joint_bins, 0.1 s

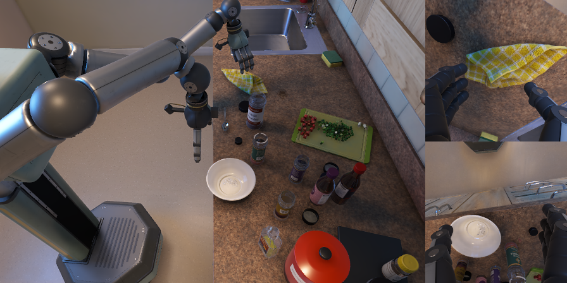R joints 122 -9 -117 70 -70 40 79, 553 83 163, 0 0 -100, 0 100 0, 126, tips 0 -75 145, 23 74 147, 0 74 147, -23 74 147. L joints 59 20 33 59 -22 -111 -78, 678 552 114, 23 -7 -97, -44 88 -17, 83, tips 0 52 145, 23 -49 147, 0 -49 147, -23 -49 147. Torso joints 736. Camera 651 -460 828, -7 62 -78, 100 8 -2

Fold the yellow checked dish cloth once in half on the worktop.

128 128 128 128 128 128 128 255 128 128 128 128 128 128 128 128 128 128 128 128 133 131 134 114 129 140 124 169 128 128 128 128 128 128 128 128 128 128 128 128 128
